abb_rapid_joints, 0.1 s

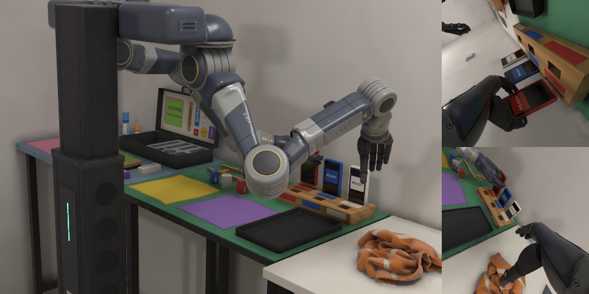R joints 94 53 -58 93 78 -92 -45, 388 -456 204, 0 0 -100, 86 50 0, 96, tips 15 -12 123, 21 106 124, 4 106 125, -13 107 122, -28 104 102. L joints 2 75 -127 75 -32 -47 52, 588 -114 134, 97 0 -25, 0 100 0, 58, tips 16 -10 124, 24 -83 125, 7 -83 125, -10 -43 56, -22 -42 51. Torso joints 636. Base. Camera -834 -1268 628, 65 72 -25, 74 -67 2
T_ROB_R: MoveAbsJ [93.9,52.7,-58.1,93.2,77.5,-91.9,-44.9], vmax, fine, tool0;
T_ROB_R: g_MoveTo 96.0;
T_ROB_R: Set_thumb [15.0,-12.0,123.1];
T_ROB_R: Set_index [21.1,105.6,124.2];
T_ROB_R: Set_middle [4.0,106.3,125.3];
T_ROB_R: Set_ring [-12.5,106.7,121.6];
T_ROB_R: Set_little [-28.1,104.4,102.2];
T_ROB_L: MoveAbsJ [2.2,74.7,-126.8,75.0,-31.8,-46.7,52.0], vmax, fine, tool0;
T_ROB_L: g_MoveTo 57.9;
T_ROB_L: Set_thumb [15.8,-10.1,124.5];
T_ROB_L: Set_index [23.9,-83.2,125.4];
T_ROB_L: Set_middle [6.6,-82.8,125.0];
T_ROB_L: Set_ring [-10.2,-42.9,55.7];
T_ROB_L: Set_little [-21.9,-41.6,51.2];
Set_torso [635.6];
Set_base [0.0,0.0,0.0];

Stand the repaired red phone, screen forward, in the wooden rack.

T_ROB_R: Set_thumb [14.9,-12.0,123.1];
T_ROB_L: MoveAbsJ [1.7,74.4,-127.0,74.6,-31.2,-46.6,51.3], vmax, fine, tool0;
T_ROB_L: g_MoveTo 43.1;
T_ROB_L: Set_thumb [17.0,-45.2,117.4];
T_ROB_L: Set_index [22.6,-67.2,123.4];
T_ROB_L: Set_middle [5.8,-64.1,120.6];
T_ROB_L: Set_ring [-10.3,-43.2,55.3];
T_ROB_L: Set_little [-21.2,-40.7,52.0];
Set_base [-0.2,0.2,0.0];
